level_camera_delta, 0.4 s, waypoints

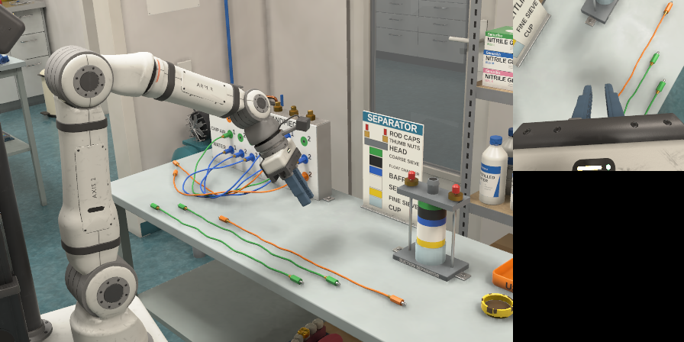R 69 602 1343, 48 87 -12, -26 1 -97, 19. Base. Camera 722, -2 37 93, 100 6 0

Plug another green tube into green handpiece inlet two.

R530552365499552501500 B500500500
